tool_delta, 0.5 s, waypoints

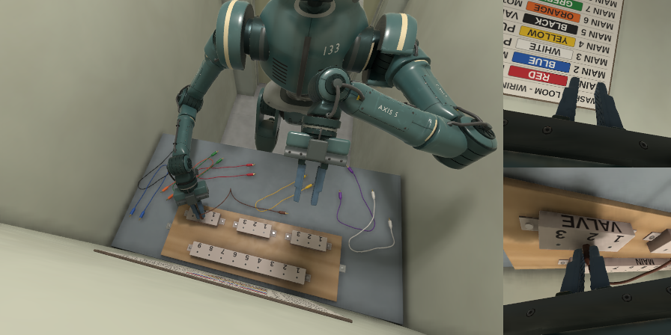R -241 849 224, 17 81 -57, 96 0 28, 9. L 77 455 152, -19 57 -80, 97 -1 -24, 22. Base. Camera 906, -6 90 43, 100 6 0

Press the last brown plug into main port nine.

R499500494500499500513 L501500500 B500500500
